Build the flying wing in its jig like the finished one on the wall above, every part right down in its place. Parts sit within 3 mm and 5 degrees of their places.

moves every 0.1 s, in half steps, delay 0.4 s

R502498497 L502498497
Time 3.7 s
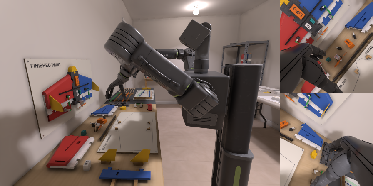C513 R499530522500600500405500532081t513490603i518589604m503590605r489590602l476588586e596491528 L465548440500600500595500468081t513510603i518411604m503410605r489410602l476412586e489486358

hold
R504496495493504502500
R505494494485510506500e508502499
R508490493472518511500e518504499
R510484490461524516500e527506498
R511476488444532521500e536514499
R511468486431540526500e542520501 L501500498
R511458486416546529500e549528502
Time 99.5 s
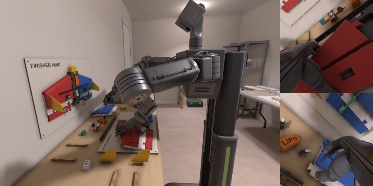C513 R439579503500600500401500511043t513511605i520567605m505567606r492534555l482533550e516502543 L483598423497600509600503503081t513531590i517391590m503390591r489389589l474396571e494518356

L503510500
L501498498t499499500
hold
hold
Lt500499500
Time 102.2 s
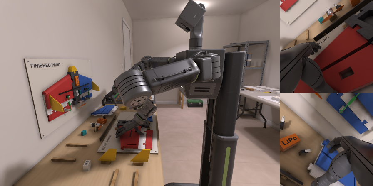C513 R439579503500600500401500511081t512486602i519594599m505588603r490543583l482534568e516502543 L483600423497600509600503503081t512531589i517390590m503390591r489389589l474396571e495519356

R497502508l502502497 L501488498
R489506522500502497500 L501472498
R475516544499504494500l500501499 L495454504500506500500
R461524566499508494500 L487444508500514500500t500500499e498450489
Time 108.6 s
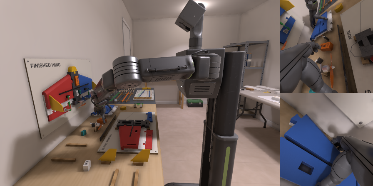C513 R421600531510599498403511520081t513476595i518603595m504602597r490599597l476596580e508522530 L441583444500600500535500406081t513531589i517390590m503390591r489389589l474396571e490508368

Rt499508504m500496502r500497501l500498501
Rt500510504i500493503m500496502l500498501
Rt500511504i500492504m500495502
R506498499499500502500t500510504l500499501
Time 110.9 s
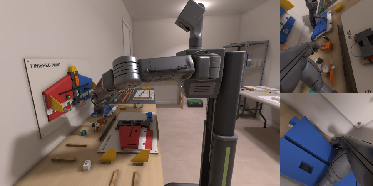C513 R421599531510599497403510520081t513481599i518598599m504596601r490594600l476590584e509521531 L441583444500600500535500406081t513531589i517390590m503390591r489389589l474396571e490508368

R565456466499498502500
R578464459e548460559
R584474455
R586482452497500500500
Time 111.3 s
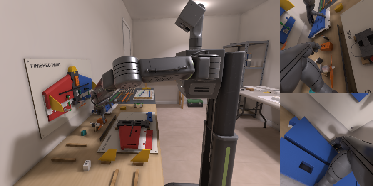C513 R422593531510600497403510520081t513482599i518597600m504596602r490595599l476589585e510515535 L441583444500600500535500406081t513531589i517390590m503390591r489389589l474396571e490508368

R588488449496500502500
R594492445
R599492444
R603492442497500500500t500502501i499497502m500497501r500499500e540494530 L504498498
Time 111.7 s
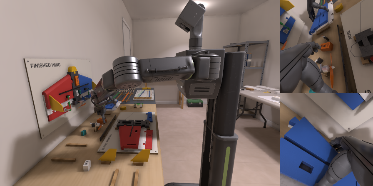C513 R433587525509600497402509520081t513482599i518597600m504596602r490595599l476589585e517507544 L442583444500600500535500406081t513531589i517390590m503390591r489389589l474396571e490508368

R607494440496500502500t500503501l500499501
R607496440
R602496441
R596496445497498500500
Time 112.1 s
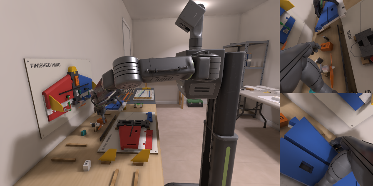C513 R448585517507600496402508520081t513482599i518597600m504595602r490595599l476589585e525505552 L441583444500600500535500406081t513531589i517390590m503390591r489389589l474396571e490508368

R588498449
R586500452497500500500e514510508
R582506454497500500500e506508505
R581514456497500500500
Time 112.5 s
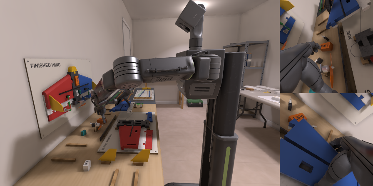C513 R465584507506600494402507520081t513483599i517597600m503595602r490594600l476588586e532506556 L442583444500600500535500406081t513531589i517390590m503390591r489389589l474396571e490508368

R570524460t499502501i501497501m500498501r500501500
R560532467
R540536477
R522532487
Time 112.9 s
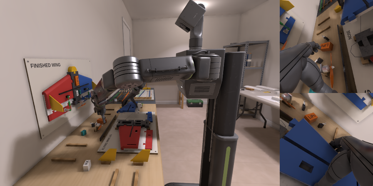C513 R479584499505600493402506519081t513483599i517597601m503595602r490594600l476588586e535508558 L442583444500600500535500406081t513531589i517390590m503390591r489389589l474396571e490508368

R510520493
R505510496
hold
R503500500499500502500
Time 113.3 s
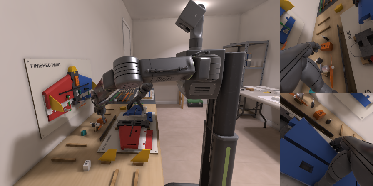C513 R489589494505600492402506519081t512483600i518596601m503595603r490595599l476588586e534512558 L442583444500600500535500406081t513531589i517390590m503390591r489389589l474396571e490508368

hold
hold
hold
R501498498500500503500i499498501m500499500r500499500
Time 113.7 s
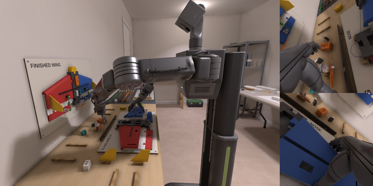C513 R490592493505600492402506519081t512483600i518596601m503594603r490595599l476588586e533514557 L442583444500600500535500406081t513531589i517390590m503390591r489389589l474396571e490508368

R502498497
R502500497501500506500
R504500495501500506500t500501500
R504502495500500507500r500501500
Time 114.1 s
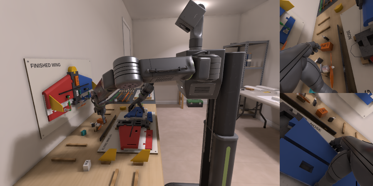C513 R490592493504600492402506519081t512483600i518596601m503594603r490595599l476588586e534514557 L442583444500600500535500406081t513531589i517390590m503390591r489389589l474396571e490508368

R504502495501500506500
R502506497504500505500
R502510497r500499500
R502508497503500502500
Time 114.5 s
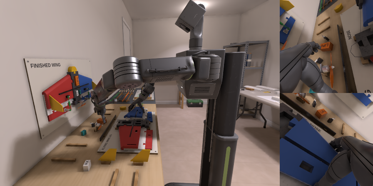C513 R490592493502600492402503519081t512483600i518596601m503594603r490594600l476588586e534514557 L442583444500600500535500406081t513531589i517390590m503390591r489389589l474396571e490508368

hold
Rr500501500
hold
hold
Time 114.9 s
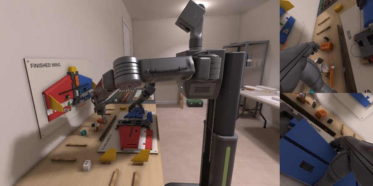C513 R491593493499600493402500519081t513483599i518596601m503594603r490595600l476588586e533516557 L442583444500600500535500406081t513531589i517390590m503390591r489389589l474396571e490508368

hold
hold
R500500500
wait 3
R503500500499500502500
R504502498
R504504498498500503500
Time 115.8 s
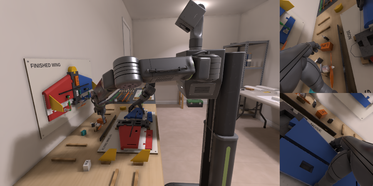C513 R490594493499600494402500519081t513483599i517596601m503594603r490595600l476588586e533516556 L442583444500600500535500406081t513531589i517390590m503390591r489389589l474396571e490508368

R503506500498500503500
R503506500496500505500
R503506500
hold
hold
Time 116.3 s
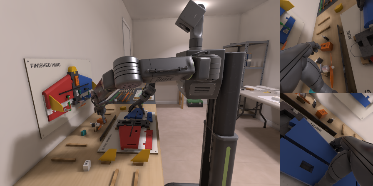C513 R491594493498600493402499519081t513483599i517596601m503594603r490595600l476588586e533517557 L442583444500600500535500406081t513531589i517390590m503390591r489389589l474396571e490508368

hold
R500500500r500499500
R498502499t500501500i500499500m500499500
R496504499t500499500i500501500m500501500r500501500
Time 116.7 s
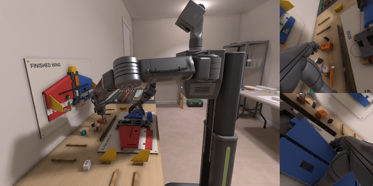C513 R491595493496600491402498519081t512483599i517596601m503594603r490595600l476588586e534518557 L442583444500600500535500406081t513531589i517390590m503390591r489389589l474396571e490508368

R496504499t500498499i500502499m500502499r500503499l500501499
Rt500498499i500502499r500503498l500502498e492494497
Rt501498499i500502498m500503498r500503498l500503498
Rt500495497i500506495m500506495r500507495l500506496
Rt501494496i500505496m500506496r500506496l500510493
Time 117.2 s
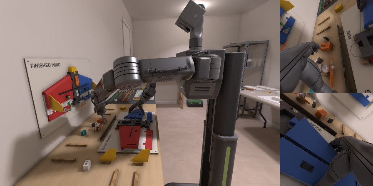C513 R490596493496600491402498519081t512483599i517596600m503594603r490594600l476588586e534518557 L442583444500600500535500406081t513531589i517390590m503390591r489389589l474396571e490508368

Rt498495497i500503498
Rt500500499m500502499r500501499
R501500498t500497497i500504497m500506496r500505496l499506494
R498502499t501495495i500506494m500508493r500507494l498508491
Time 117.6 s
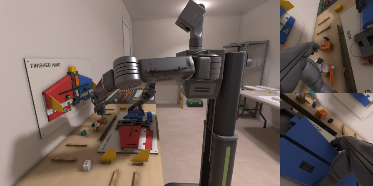C513 R490596493496600491402498519081t513479598i517600598m503598600r489599597l477589585e533517557 L442583443500600500535500406081t513531589i517390590m503390591r489389589l474396571e490508368

R497504498m500507494
R494506498t500497497
R494506498l499504495
Rl499503497
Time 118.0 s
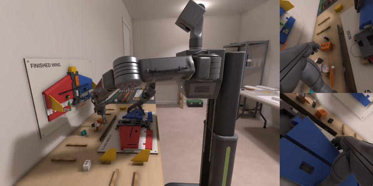C513 R490596493496600491402498519081t513475595i517604595m503603597r489604594l477597579e533517556 L442583444500600500535500406081t513531589i517390590m503390591r489389589l474396571e490508368

Rl499503497
Rl499502497
hold
hold
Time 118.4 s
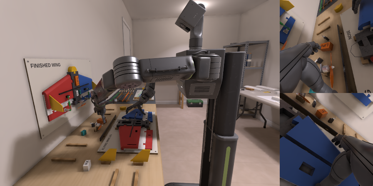C513 R489597493496600491402498519081t513469590i518609590m503610591r489610588l475602574e533518556 L442583443500600500535500406081t513531589i517390590m503390591r489389589l474396571e490508368

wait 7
Rt500499499
hold
hold
hold
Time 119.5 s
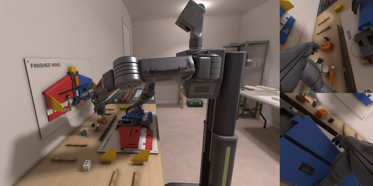C513 R488598493496600491402498519081t513469589i518609590m503610591r489610588l475603572e532518556 L442583444500600500535500406081t513531589i517390590m503390591r489389589l474396571e490508368

hold
Rt500500501
hold
Rt500501501
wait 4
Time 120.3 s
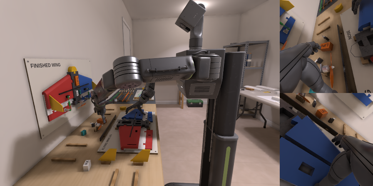C513 R488598493496600491402498519081t513469589i518609590m503610591r489610588l475603572e532518556 L442583444500600500535500406081t513531589i517390590m503390591r489389589l474396571e490508368

hold
Lt500500501i500501501
Lt500496504i499505505m500511504r500506503l500500499
Lt501491509i497512510m500546503r500535509l501514512
Lt500484512i496516511m501567484r501567492l504545516
Lt500483510i496516509m502558471r502568468l507567494
Lt500488506i498511505m502531468r502542459l506557468
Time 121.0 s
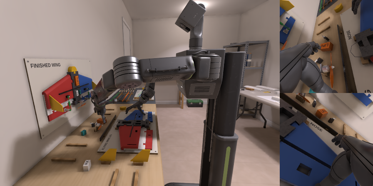C513 R488598493496600491402498519081t513469590i518609590m503610591r489610588l475603572e532518556 L442583444500600500535500406081t513531589i517391590m503390591r489389589l474396571e490508368

Lm501510482
Lt500497501r501502492l501506479
Lm500501498r500500498l500500493
Lr500500499l500500496
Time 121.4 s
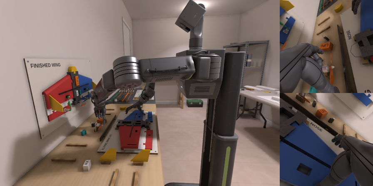C513 R488598493496600491402498519081t513469590i518609590m503610591r489610588l475603572e532518556 L442583444500600500535500406075t513517601i514406601m504453581r490453585l479439589e490508368

R503498500 Lt500496501i500504501r500500498l501499498
R503488500 L511498496500502503500t500489501i500513502
R502474501 L524500491498504509500t500484501i500517502
R493458512502498501500 L540500483495510516500t500494501i500506501
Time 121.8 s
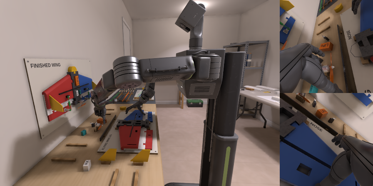C513 R488598493496600491402498519081t513469590i518609590m503610591r489610588l475603572e532518556 L442583444500600500535500406060t513510603i513411603m505463563r492466558l482468552e490508368

R482448527504494498500 L556502475492514524500t499500500i499500500
R471448546507492498500 L559504474493520530500t499497500i500503500e510450477
R461454558508490496500 L556506479493526532500i500503500e510474473
R455462566510488497500e542474521 L529506492495530534500t500490500i500508500m500500498r500500498l500500498e508504476
